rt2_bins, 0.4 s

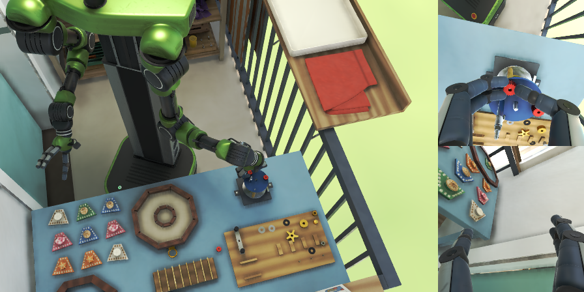R 391 -169 153, 99 7 -15, 16 -26 95, 126, tips 0 -75 146, 12 74 147, -12 74 147. L 159 574 102, 0 0 -100, -57 82 0, 9, tips 0 14 129, 12 -12 131, -12 -13 131. Base. Camera 851 584 1674, -44 -9 -89, -27 96 3

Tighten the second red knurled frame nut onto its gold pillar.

0 128 128 128 128 128 128 0 128 128 128 128 128 128 128 128 128 128 128 128 127 129 72 255 128 125 125 128 130 126 128 130 126 128 128 128
